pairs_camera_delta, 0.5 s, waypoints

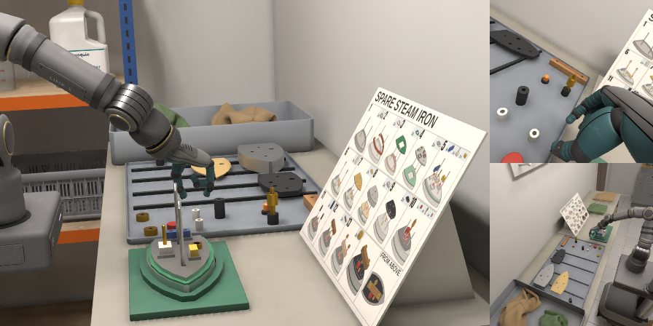R -90 53 1384, -1 84 54, 99 -8 14, 17, tips 12 18 104, 12 60 106, 6 36 62. Base. Camera 467, -4 -97 -24

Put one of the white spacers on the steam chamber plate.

position x=+0 y=+20 z=+33 rotation rx=+3.1 ry=+0.0 rz=+0.3 grip=+1 thumb thumb_x=+0 thumb_y=+0 thumb_z=+0 index index_x=+0 index_y=+0 index_z=-1 middle middle_x=+0 middle_y=-1 middle_z=-1 | base forward=+0 left=+0 turn_left=+0.0
